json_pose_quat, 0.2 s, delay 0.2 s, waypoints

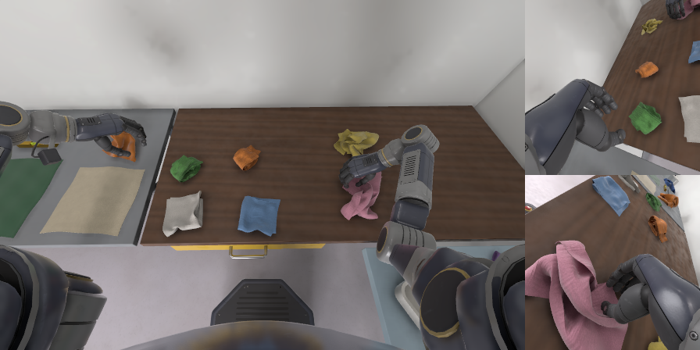R 479 -316 820, 0 -1 -100, 1 100 -1, 24, tips 15 27 124, 21 66 125, 4 66 125, -12 67 122, -28 69 110. L 496 364 1000, 15 -19 -97, -61 76 -24, 36, tips 15 -21 124, 21 -72 125, 4 -72 125, -12 -72 122, -28 -74 109. Base. Head 0 57. Camera 103 1 1470, 54 0 -84, 0 -100 0
{"right": {"position": [0.479, -0.316, 0.820], "rotation": [0.001, -0.003, -1.000, 0.003], "gripper": 0.024, "thumb": [0.015, 0.027, 0.124], "index": [0.021, 0.066, 0.125], "middle": [0.004, 0.066, 0.125], "ring": [-0.012, 0.067, 0.122], "little": [-0.028, 0.069, 0.110]}, "left": {"position": [0.496, 0.364, 1.000], "rotation": [0.040, -0.331, 0.936, -0.113], "gripper": 0.036, "thumb": [0.015, -0.021, 0.124], "index": [0.021, -0.072, 0.125], "middle": [0.004, -0.072, 0.125], "ring": [-0.012, -0.072, 0.122], "little": [-0.028, -0.074, 0.109]}, "base": [0.000, 0.000, 0.000], "head": [-0.001, 1.001]}

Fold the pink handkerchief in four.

{"right": {"position": [0.479, -0.315, 0.818], "rotation": [0.000, 0.003, -1.000, -0.001], "index": [0.022, 0.066, 0.125], "middle": [0.004, 0.066, 0.126], "little": [-0.027, 0.068, 0.110]}, "left": {"position": [0.496, 0.365, 1.000], "index": [0.021, -0.071, 0.125], "ring": [-0.012, -0.073, 0.122], "little": [-0.027, -0.074, 0.109]}, "base": [0.001, 0.001, 0.000]}
